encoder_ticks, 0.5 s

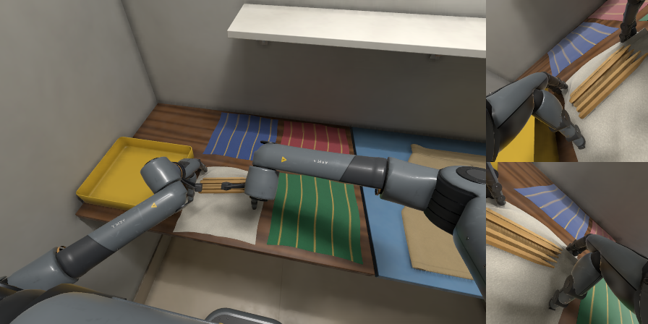R joints 66 30 -82 92 -148 71 -93, 514 46 16, 1 0 -100, 100 1 1, 96, tips 17 -13 121, 29 106 123, 6 107 125, -13 41 67. L joints -4 46 -28 118 11 -59 46, 500 251 14, 3 -2 -100, -100 -1 -3, 96, tips 17 13 121, 29 -107 123, 6 -106 125, -13 -41 67. Torso joints 677. Base. Head 11 50. Camera 123 14 627, 63 13 -77, 20 -98 0
2800,2390,1117,3096,364,2857,995,96,17,-13,121,29,106,123,6,107,125,-13,41,67,1999,2568,1733,3394,2175,1380,2570,96,17,13,121,29,-107,123,6,-106,125,-13,-41,67,677,0,0,2048,2178,2622

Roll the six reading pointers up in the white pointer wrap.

2798,2388,1118,3086,374,2851,987,96,17,-13,122,29,106,123,6,105,126,-13,41,67,2005,2566,1731,3381,2180,1385,2567,89,17,2,125,28,-99,126,6,-103,125,-13,-41,66,677,0,0,2048,2178,2623
